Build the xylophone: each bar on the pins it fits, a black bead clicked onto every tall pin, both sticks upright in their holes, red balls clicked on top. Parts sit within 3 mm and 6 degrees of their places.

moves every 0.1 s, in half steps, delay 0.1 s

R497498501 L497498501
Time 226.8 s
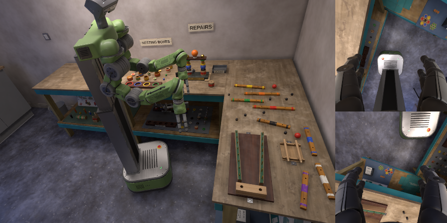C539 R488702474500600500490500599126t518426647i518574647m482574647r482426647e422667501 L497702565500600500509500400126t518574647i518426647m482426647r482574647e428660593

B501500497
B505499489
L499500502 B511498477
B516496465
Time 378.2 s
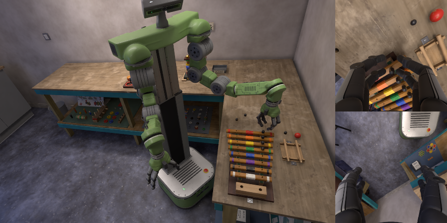C539 R463703386500600500579500561126t518426647i518574647m482574647r482426647e451668456 L610715463500600499562500421025t518520647i518480646m482480646r482520647e552671511

L535524596500472500500
L530524597502472501500
L530524597503472499500
L527524598501472498500
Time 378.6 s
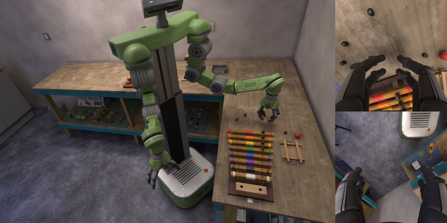C539 R463703386500600500579500561126t518426647i518574647m482574647r482426647e451668456 L617721483499600499577500436025t518520647i518480646m482480646r482520647e551675519

L523522594501474498500
L517518579503478499500
L512514558502482501500
L507508538500488500500
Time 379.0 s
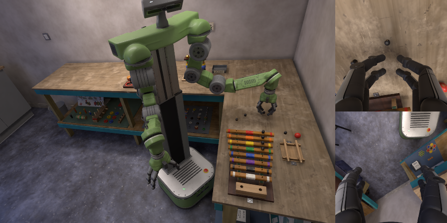C539 R463703386500600500579500561126t518426647i518574647m482574647r482426647e451668456 L623726503500600500588500452025t518520647i518480646m482480646r482520647e550678525

L504504522501494498500
hold
hold
hold
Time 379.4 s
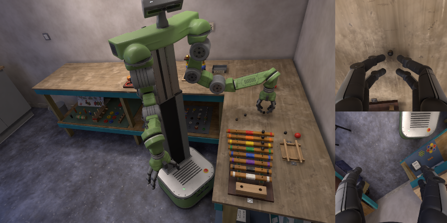C539 R463703386500600500579500561126t518426647i518574647m482574647r482426647e451668456 L624727508500600500590500457025t518520647i518480646m482480646r482520647e550678526

hold
hold
L497498501
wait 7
L497502501
L497516501
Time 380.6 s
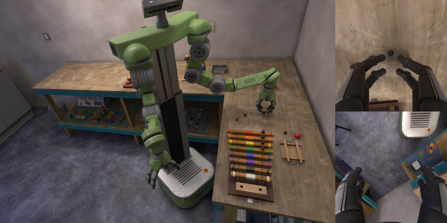C539 R463703386500600500579500561126t518426647i518574647m482574647r482426647e451668456 L624727508500600500590500457025t518520647i518480646m482480646r482520647e550678526

L497532501t500497500i500502500m500502500r500497500
L497538501t500495500i500508500m500505500r500495500
L497534501500498500500t500495500i500510500r500495500
L497520501t500495500i500505500m500505500r500495500
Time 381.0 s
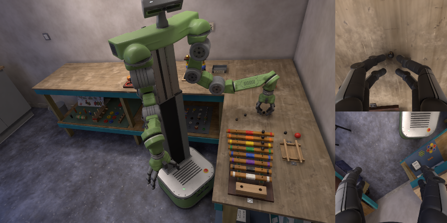C539 R463703386500600500579500561126t518426647i518574647m482574647r482426647e451668456 L624733508500600500590500457020t518517647i518482646m482482646r482518647e550681526

Lt500495500i500501500m500505500r500495500
Lt500499499i500502499m500501499r500499499
Lt500496498i500509497m500505498r500495498
Li500511496m500505497r500495497
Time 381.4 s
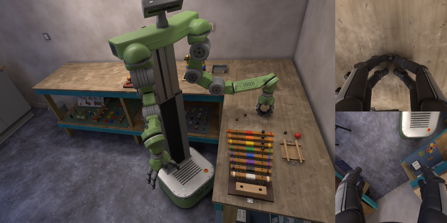C539 R463703386500600500579500561126t518426647i518574647m482574647r482426647e451668456 L624735508500600500591500458013t518514647i518485647m482488646r482512646e549682526

L499500502t500495498i500509497m500505498r500495498
hold
Lm500501500
L499496502
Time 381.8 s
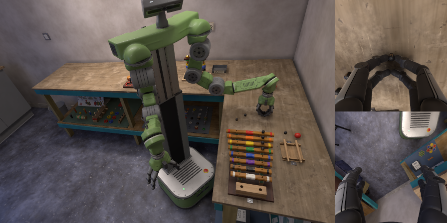C539 R463703386500600500579500561126t518426647i518574647m482574647r482426647e451668456 L624735508500600500591500458011t518514646i518487646m482492644r482508644e549682526

L499474502
L498446499
L493420487
L486408475500502500500
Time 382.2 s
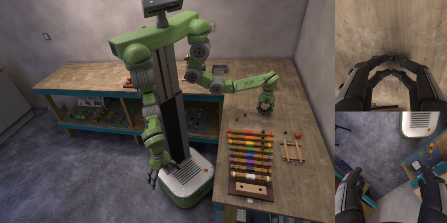C539 R463703386500600500579500561126t518426647i518574647m482574647r482426647e451668456 L624730508500600500591500458011t518514646i518487646m482492644r482507644e550680526

L476414451499512502500
L468434429499524502500
L462462414500528500500
L459484406500528500500
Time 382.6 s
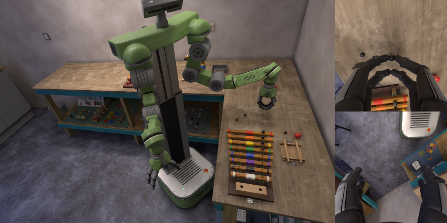C539 R463703386500600500579500561126t518426647i518574647m482574647r482426647e451668456 L619713498500600500587500450011t518514646i518487646m482492644r482507644e550672523

L457496402499528502500
L457500402499526502500
L456500404499526502500
L456498404497526501500
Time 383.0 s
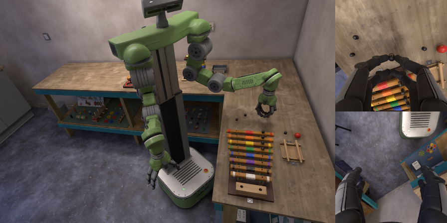C539 R463703386500600500579500561126t518426647i518574647m482574647r482426647e451668456 L610711477500600501575500434011t518514646i518487646m482492644r482507644e549670518

L457498402497526501500
L457498402498528499500
L456498404498528499500
L456498404497526501500
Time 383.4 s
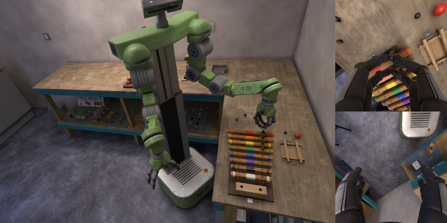C539 R463703386500600500579500561126t518426647i518574647m482574647r482426647e451668456 L601711456500600501560501420011t518514646i518487646m482492644r482507644e549670509

L459500403497526501500
L459500403498526499500
L458498405498526499500
L458496408497526501500
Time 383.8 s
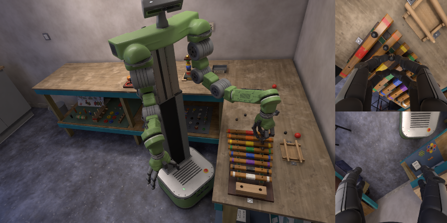C539 R463703386500600500579500561126t518426647i518574647m482574647r482426647e451668456 L591711435500600501543501410011t518514646i518487646m482492644r482507644e550668497

L464498419497522501500
L473498436497518501500
L483498459497512501500
L491498479498506499500
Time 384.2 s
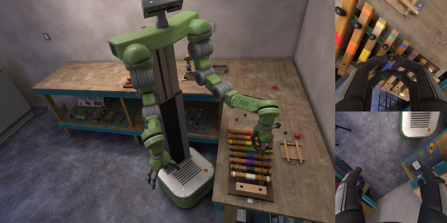C539 R463703386500600500579500561126t518426647i518574647m482574647r482426647e451668456 L583711417500600501527501404011t518514646i518487646m482492644r482507644e550664484

L495498493
hold
hold
hold
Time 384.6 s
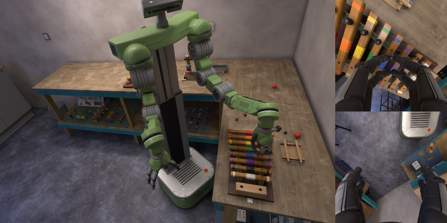C539 R463703386500600500579500561126t518426647i518574647m482574647r482426647e451668456 L582711414500600500524500403011t518514646i518487646m482492644r482507644e550663482

hold
hold
L503500504
hold
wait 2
